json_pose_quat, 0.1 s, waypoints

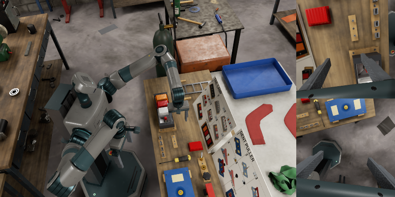R 417 -299 446, 0 0 -100, 0 -100 0, 128. L 572 171 120, -1 0 -100, -93 -37 1, 88. Base. Camera 805 -856 1541, -25 62 -75, 96 26 -11
{"right": {"position": [0.417, -0.299, 0.446], "rotation": [0.001, 1.000, 0.000, -0.001], "gripper": 0.128}, "left": {"position": [0.572, 0.171, 0.120], "rotation": [0.002, 0.826, -0.563, -0.005], "gripper": 0.088}, "base": [0.000, 0.000, 0.000]}

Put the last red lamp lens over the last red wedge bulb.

{"right": {"position": [0.417, -0.298, 0.446], "rotation": [0.000, 1.000, 0.000, -0.001]}, "left": {"position": [0.627, 0.126, 0.120], "rotation": [0.000, 0.832, -0.555, 0.002]}}
